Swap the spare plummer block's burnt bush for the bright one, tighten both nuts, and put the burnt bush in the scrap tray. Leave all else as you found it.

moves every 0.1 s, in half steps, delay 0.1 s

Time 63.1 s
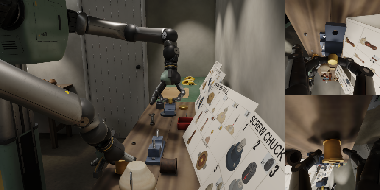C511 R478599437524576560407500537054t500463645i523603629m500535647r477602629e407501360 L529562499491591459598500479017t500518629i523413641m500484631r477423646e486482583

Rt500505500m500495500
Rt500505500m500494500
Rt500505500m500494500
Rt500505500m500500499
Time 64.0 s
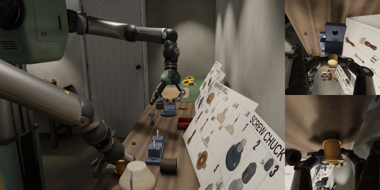C511 R478599437524576560407500537040t500470645i523600632m500527647r477599632e407501360 L529562499491591459598500479017t500518629i523413641m500484631r477423646e486482583

Ri500494505r500494505
Ri500493505r500493505
Rt500524492i500494504r500494504
hold
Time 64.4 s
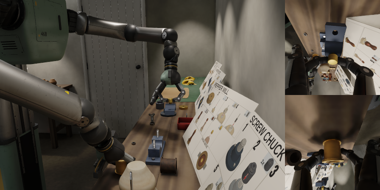C511 R478599437524576560407500537039t500471645i523590639m500527646r477591639e407501360 L529562499491591459598500479017t500518629i523413641m500484631r477423646e486482583

Ri500496502r500496502
R497490501i500496502r500496502
R497478501i500496502r500496502
R498464499i500495502r500495502
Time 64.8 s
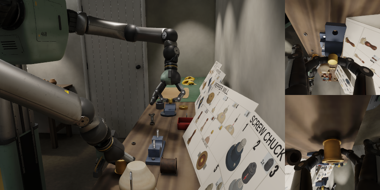C511 R478598437524577560407500537039t500471645i523585642m500527646r477585642e407500359 L529562499491591459598500479017t500518629i523413641m500484631r477423646e486482583

R498454499
R498448499i500495502r500495502
R497452501
R497468501
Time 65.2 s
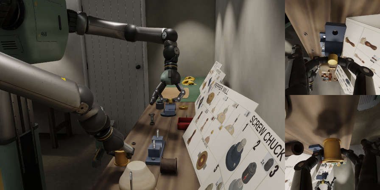C511 R478589437524577560407500537039t500471645i523580644m500527646r477580644e406496357 L529562499491591459598500479017t500518629i523413641m500484631r477423646e486482583

R497486501
hold
hold
hold
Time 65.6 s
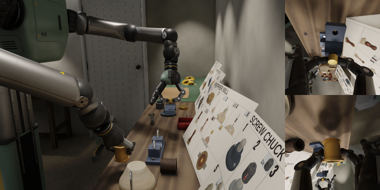C511 R478587436524577560407500537039t500471645i523579644m500527646r477579644e405495356 L529562499491591459598500479017t500518629i523413641m500484631r477423646e486482583

R493494508496496494500
R490494515490490487500
R487494521484486481500
R488492525481484477500
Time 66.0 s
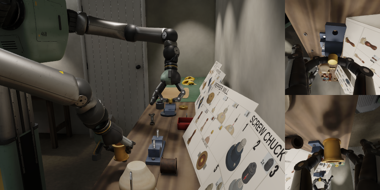C511 R477586439527578556405510531039t500471645i523579644m500527646r477579644e405495356 L529562499491591459598500479017t500518629i523413641m500484631r477423646e486482583

R487492527479482477500
R488494525479482477500
R490494526479482477500
R494492526477482478500
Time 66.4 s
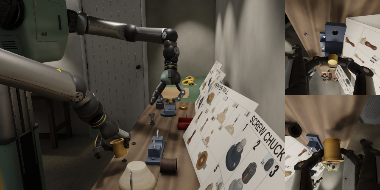C511 R475586444534581547406531515039t500471645i523579644m500527646r477579644e405496357 L529562499491591459598500479017t500518629i523413641m500484631r477423646e486482583

R494492526477482478500e522508511
R497494525477482478500e523508511
R499494525476482480500
R499492523475482481500
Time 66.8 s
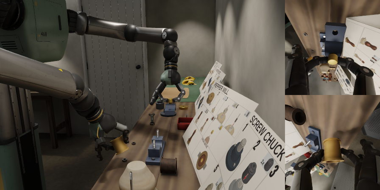C511 R475585449541583539411545497039t500471645i523579644m500527646r477579644e408497358 L529562499491591459598500479017t500518629i523413641m500484631r477423646e486482583

R502494522475480481500
R504494523475480481500
R506494522475482481500
R506494522472482483500
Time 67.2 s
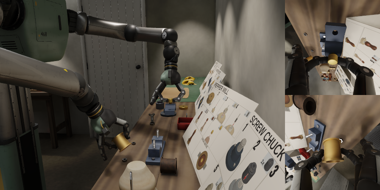C511 R477585453548583529420555476039t500471645i523579644m500527647r477579644e414501362 L529562499491591459598500479017t500518629i523413641m500484631r477423646e486482583

R506494522472482483500
R511492522474482483500
R513494522472482484500
R513494520471482486500
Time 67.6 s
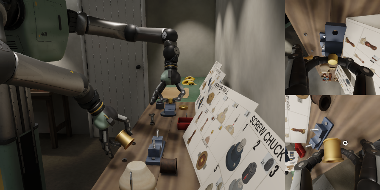C511 R480584458555581519432557454039t500471645i523579644m500528647r477579644e420504367 L529562499491591459598500479017t500518629i523413641m500484631r477423646e486482583

R515494521471482486500
R519494518471482486500
R519494518471482486500
R520494519470482488500
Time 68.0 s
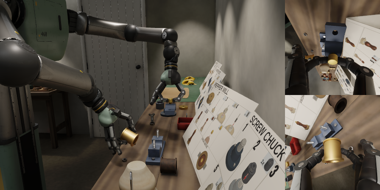C511 R485583462562578508447549431039t500471645i523579644m500527647r477579644e432506376 L529562499491591459598500479017t500518629i523413641m500484631r477423646e486482583

R523496518470484490500
R525494519470484488500
R528494517470484490500
R528494516467484491500
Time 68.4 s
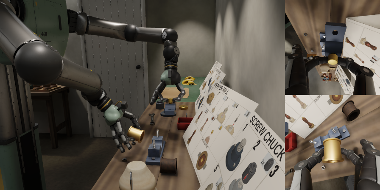C511 R491583466568574499460535415039t500471645i523579644m500527647r477579644e440508386 L529562499491591459598500479017t500518629i523413641m500484631r477423646e486482583

R528496517467484491500
R530494516469484492500
R533494515469486492500
R533496513471488493500
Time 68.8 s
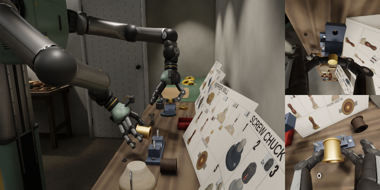C511 R498582469572569490471517406039t500471645i523579644m500527647r477579644e444510393 L529562499491591459598500479017t500518629i523413641m500484631r477423646e486482583

R526494510476490495500
R519494507483492495500
R507496503488496497500
R502496501
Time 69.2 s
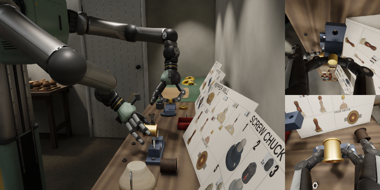C511 R504582472576564484479501402039t500471645i523579644m500527647r477579644e449511402 L529562499491591459598500479017t500518629i523413641m500484631r477423646e486482583

hold
hold
hold
hold
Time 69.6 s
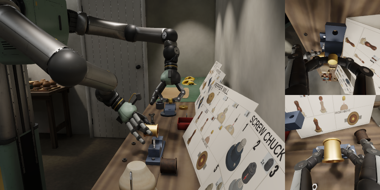C511 R504582472575564484478500402039t500471645i523579644m500527647r477579644e449512403 L529562499491591459598500479017t500518629i523413641m500484631r477423646e486482583

hold
R494496498
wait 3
R511510494499498497500
R525524491
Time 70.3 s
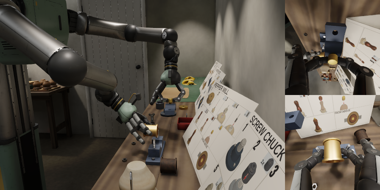C511 R504583471575564484479501402039t500471645i523579644m500527647r477579644e450510403 L529562499491591459598500479017t500518629i523413641m500484631r477423646e486482583

R523528492499500497500
R509526495
R501518498
R496510499
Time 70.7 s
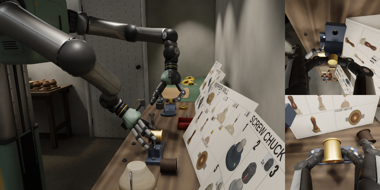C511 R509589470576562483479500402039t500471645i523579644m500527647r477579644e455505407 L530562499491591459598500479017t500518629i523413641m500484631r477423646e486482583

R494510500
R496508499
R496504499
hold
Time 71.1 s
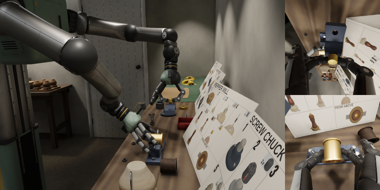C511 R509591470576562483479500402039t500471645i523579644m500527647r477579644e455505409 L529562499492591459598500479017t500518629i523413641m500484631r477423646e486482583

hold
R496502499t500512497m500481495
Rt500499500m500499500
Rm500501500
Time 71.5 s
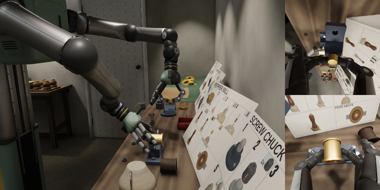C511 R509592470577562484479500402039t500471645i523579644m500528647r477579644e456505409 L529562499491591459598500479017t500518629i523413641m500484631r477423646e486482583

Rt500499500
Rt500499500
Rt500498500m500501500 Lm500521486
Rt500493501i500502499m500505500r500502499
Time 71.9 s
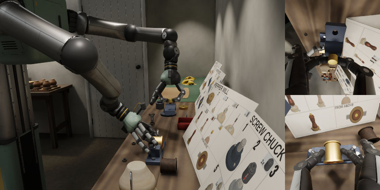C511 R509592470577562484479500402041t500471644i523579644m500529647r477579644e456505409 L529562499491591459598500479017t500518629i523413641m500484631r477423646e486482583

Rt500491501i500512494m500507500r500512494
Rt500490501i500514492r500514492
Rt500491501i500514492m500502500r500514492
Rt500492500i500513491r500513491
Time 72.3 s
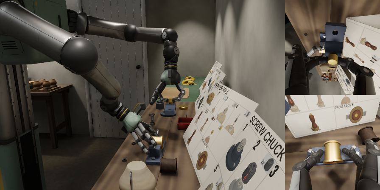C511 R509592470577562484479500402052t500464645i523592637m500534647r477592637e456505409 L529562499491591459598500479017t500518629i523413641m500484631r477423646e486482583

Ri500510493r500510493
hold
Ri500503497r500503497
hold
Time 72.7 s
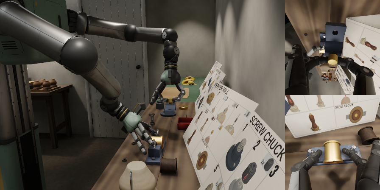C511 R509592470577562484479500402054t500462645i523601631m500534647r477601631e455505409 L529562499491591459598500479017t500518629i523413641m500484631r477423646e486482583

Rt500497501
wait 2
Rt500498501
hold
R496498499
R496490499t500498500
R498482499
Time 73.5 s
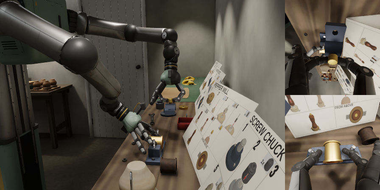C511 R509591470576562484479500402054t500462645i523602629m500534647r477602629e455505409 L529562499491591459598500479017t500518629i523413641m500484631r477423646e486482583

R498474499t500499500
R496468499t500499500
R496466499t500499500
R498472499t500500499
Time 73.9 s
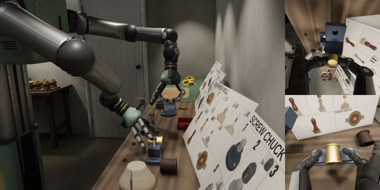C511 R509585470576562484479500402054t500462645i523602629m500534647r477602629e453506405 L529562499491591459598500479017t500518629i523413641m500484631r477423646e486482583

R496484499t500502500
R496494499
hold
Rt500501500
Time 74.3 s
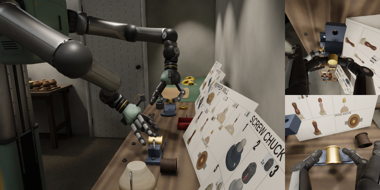C511 R509583470576562484479500402053t500464645i523602629m500534647r477602629e452507404 L529562499491591459598500479017t500518629i523413641m500484631r477423646e486482583

hold
hold
R483496495506504500500
R469494492514510501500
R455494489523514503500
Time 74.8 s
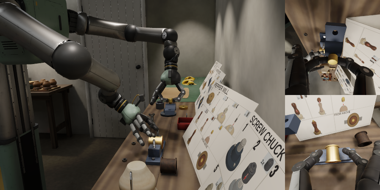C511 R507583469576563484477503403052t500464645i523602629m500534647r477602629e452507403 L529562499491591459598500479017t500518629i523413641m500484631r477423646e486482583

R449494486525518503500
R448494486526520504500
R448494486526520504500
R452492485526520504500
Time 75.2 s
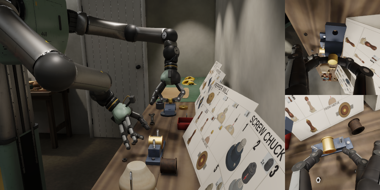C511 R497582467572569486464520409052t500464645i523602629m500534647r477602629e443513395 L529562499491591459598500479017t500518629i523413641m500484631r477423646e486482583

R457494485526522506500
R459494484526522506500
R460494482526522506500
R464492481524522505500
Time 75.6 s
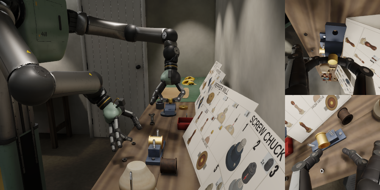C511 R487581463565575490446537424052t500464645i523602629m500534647r477602629e428521386 L529562499491591459598500479017t500518629i523413641m500484631r477423646e486482583

R466494482524524505500 L495494496
R468494483524524505500 L485498479502500501500
R471494482524522505500 L471504458504500500500
R474494479523524507500 L458510434504500500500
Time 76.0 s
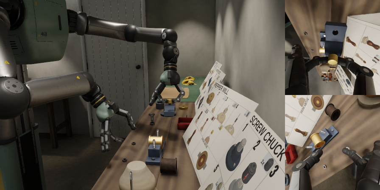C511 R481580460561579492434545440052t500464645i523602629m500534647r477602629e417526383 L528563496491591459598500479017t500518629i523413641m500484631r477423646e486483581

R478494480523524507500 L450514420504500500500e515512446
R478494480521524506500 L446516414506500500500e515512435
R482492480521526506500e404542535 L446516414506498500500e514516428
R487492480521526506500e400548557 L452514425504498500500e510516433
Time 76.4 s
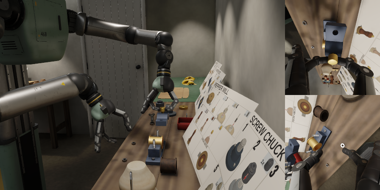C511 R476579455554584496421550464052t500464645i523602629m500534647r477602629e391538388 L516568476491593463598502479017t500518629i523413641m500484631r477423646e489487567

R491492479521526506500e403550582 L462512440504500500500e505512444
R493492480519526507500e412548607 L477514467e503510460
R496492479519528507500 L488516487e500508478
R497492480518528509500 L496510500e499506491
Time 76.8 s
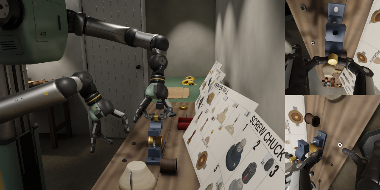C511 R475578450549587500414548485052t500464645i523602629m500534647r477602629e374547404 L511572467491593465598502479017t500518629i523413641m500484631r477423646e490489560

R502492479516528509500 Le500502496
R504494478516528509500
R507494477516526509500
R505494483514522508500
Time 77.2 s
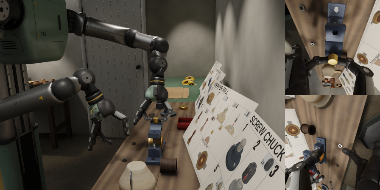C511 R476578445542591503410541512052t500464645i523602629m500534647r477602629e366551440 L511574467491593465598502479017t500518629i523413641m500484631r477423646e489491559

R503494488509516506500
R501494492504508501500
hold
hold
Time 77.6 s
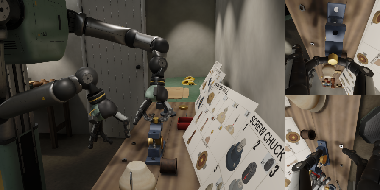C511 R476577443540592504410538521052t500464645i523602629m500534647r477602629e368551447 L511574467491593465598502479017t500518629i523413641m500484631r477423646e489491559

hold
hold
R499498502
hold
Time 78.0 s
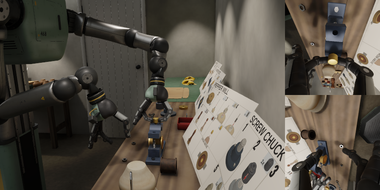C511 R476577443540592504410539521052t500464645i523602629m500534647r477602629e368551446 L511574467491593465598502479017t500518629i523413641m500484631r477423646e489491559

R499500502
hold
R497498501
hold
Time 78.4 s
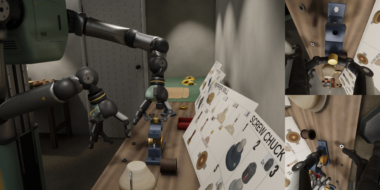C511 R477577443540592504410539521052t500464645i523602629m500534647r477602629e368551446 L511574467491593465598502479017t500518629i523413641m500484631r477423646e489491559

hold
Rt500494502m500506501
Rt500484504m500518503
Rt500468502m500527502
Rt500469499m500532498
Rt500475497m500523497
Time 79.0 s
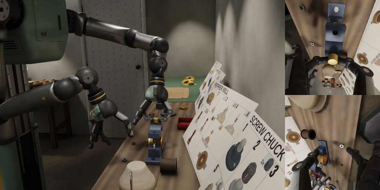C511 R477577443540592504410539521083t500450649i523602629m500551650r477602629e368551446 L511574467491593465598502479017t500518629i523413641m500484631r477423646e489491559

hold
Rt500493498
hold
Rt500500499m500499500 L497494501
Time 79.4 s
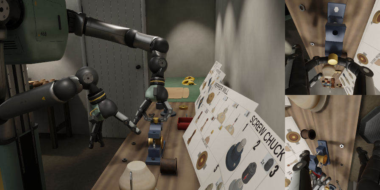C511 R477577443540592504410539521126t500426646i523602629m500573647r477602629e368551446 L511574467491593465598502479017t500518629i523413641m500484631r477423646e489491559

Rt500504499m500495500 L497496501503500499500
Rt500507499m500492500 L497500501507500499500
Rt500510499m500490499 L497502501
Rt500510499m500490499 L496502500504500500500
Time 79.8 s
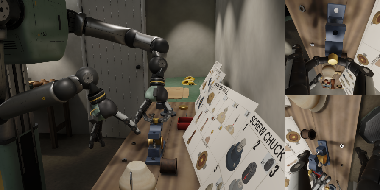C511 R477577443540592504410539521118t500431645i523602629m500566647r477602629e368551446 L511575467491594468598502479017t500518629i523413641m500484631r477423646e490491557

Rt500509500m500490500 L497502501
Rt500507500m500490500 L497502501
Rt500506500m500489500 L497502501
Rt500506500m500489500 L497502501
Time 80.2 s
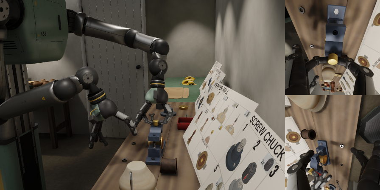C511 R477577443540592504410539521095t500441645i523602629m500554647r477602629e368551446 L510577467491595469598503479017t500518629i523413641m500484631r477423646e489491556

Rt500507499m500489495
Rt500508500m500489491
Rt500509500m500489487
Rt500509497m500490488 L497492501
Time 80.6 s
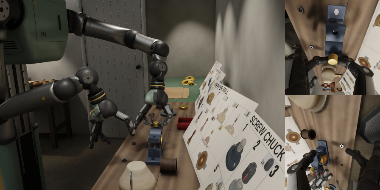C511 R477577443540592504410539521075t500447645i523602629m500540642r477602629e368551446 L510578467491595469598503479017t500518629i523413641m500484631r477423646e489492556

Rt500509494m500490493
Rt500509491m500490497 L497498501
Rt500509488m500494499 L497506501
Rt500509489m500494500 L497512501
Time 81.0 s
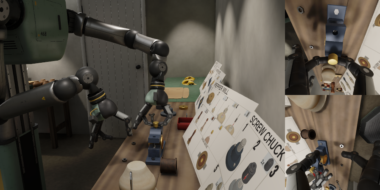C511 R477577443540592504410539521048t500460639i523602629m500526631r477602629e368551446 L510579467491595469598503479017t500518629i523413641m500484631r477423646e489492555

Rt500509492 L497512501
Rt500508497m500497500 L497512501
Rt500507499 L497510501
Rt500506501 L497506501
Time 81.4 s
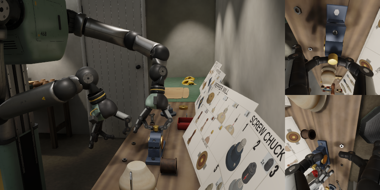C511 R477577443540592504410539521033t500471628i523602629m500522631r477602629e368551446 L510583467491595469598503479017t500518629i523413641m500484631r477423646e489494555

Rt500504500m500498499 L497502501
Rt500504499i500497503m500495498r500497503 L499500502
Rt500501500i500501500m500501500r500501500 L499502502
Rt500501500m500502500
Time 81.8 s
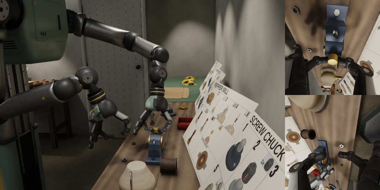C511 R476577443540591504410539521027t500476629i523602630m500520630r477602630e368551446 L510584467491595469598503479016t500518628i523413641m500484630r477423646e488495554

hold
hold
R501510507500502494500 L497502501t500494497i500499499m500512494
R507524516501502487500 L497498501t500500501i500499500m500501500
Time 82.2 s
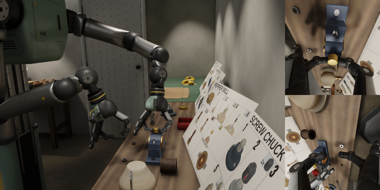C511 R477577443540591504410539521028t500476629i523601630m500522630r477601630e368551446 L510585467491595469598503479016t500518628i523413641m500484630r477423646e488495554

R509534521503500482500i500502498r500502498 Lt500501500m500500501
R512536524504498480500e498480331 Li500499499m500500499
R509534521503498482500e516468341 Lt500501499m500500499
R504532517502500484500e526468381 Li500501501m500500499
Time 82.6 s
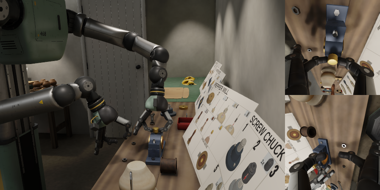C511 R479583447551586505415549522028t500476629i523601631m500522630r477601631e366549416 L510584467491595469598503479020t500520629i523413641m500483631r477423646e488495554

R501522513501500487500e520478435 L497496501t500505501m500496500r500498499
Re508492480 L497490501t500507501i500492494m500493500r500487493
L496476505i500489492r500486492
R497498503 L493460508501500498500t500502500i500491494m500497500r500486492
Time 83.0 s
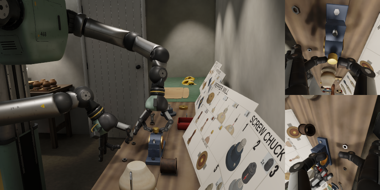C511 R481588450557582505420555522028t500476629i523601631m500522630r477601631e370544399 L510584467491595469598503479027t500523629i523412641m500479631r477419644e489495554

L476454523508500497500i500493495r500487491
L454460546517500496500i500492493r500489492
L439480562524500494500i500494495r500492494e504478523
L434506568524500494500e505476515
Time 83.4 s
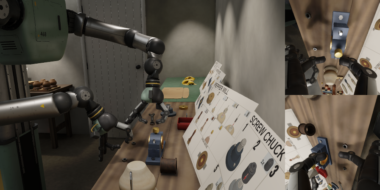C511 R480588450558582505420555522028t500476629i523601631m500522630r477601631e370544399 L504575474494597477598501480032t500525629i523402633m500476631r477400632e490489560

L437534565522500494500i500496496e503484508
L447556557519500495500r500498498e498508499
L456570547517500496500
L464576537514500497500i500496496
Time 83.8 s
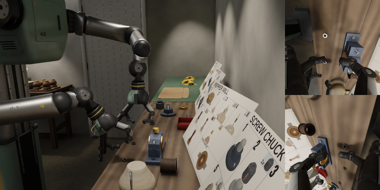C511 R480588450558582505420555522028t500476629i523601631m500522630r477601631e370544399 L492584487499600492598500480032t500525629i523401632m500476631r477399631e489490562

L471570529512500498500i500496496
L479556520507500499500
L487534512505500498500
L493514506
